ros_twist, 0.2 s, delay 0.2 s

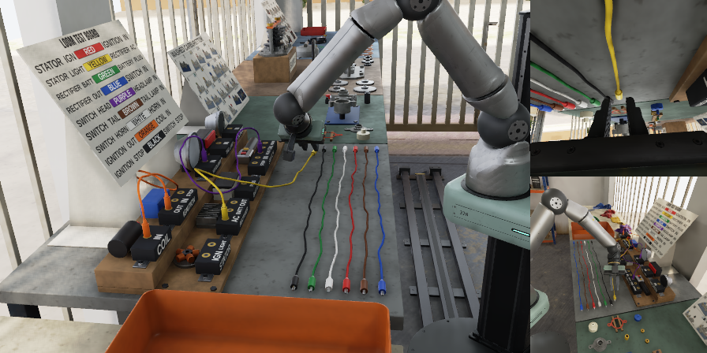R 271 -411 38, -65 -36 -67, 49 -87 0, 20. Base. Camera 1241 560 527, -59 -71 -39, -75 65 -5

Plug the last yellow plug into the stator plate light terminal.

twist: {linear: {x: -0.036, y: -0.021, z: -0.042}, angular: {x: 0.00, y: 0.00, z: 0.00}}
gripper: {position: 0.020}
cmd_vel: {linear: {x: 0.000, y: 0.000}, angular: {z: 0.00}}
